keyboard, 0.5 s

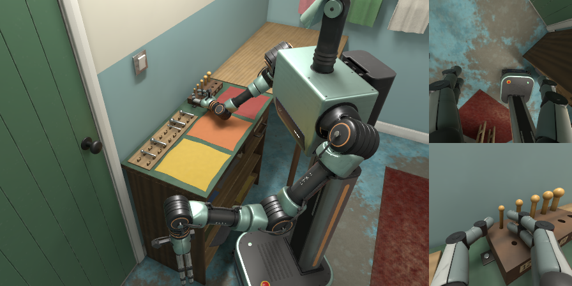R -92 962 1521, -60 5 80, 80 -1 60, 22, tips 0 -20 146, 12 19 146, -12 19 147. L -93 934 520, 0 100 0, -24 0 97, 126, tips 0 75 145, 12 -74 147, -12 -74 147. Base. Camera 1828, 0 66 75, 100 -1 0

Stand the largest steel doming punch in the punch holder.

R> d2 r2 s8 z2 thumb 0 -2 0 index 0 1 0 middle 0 1 0
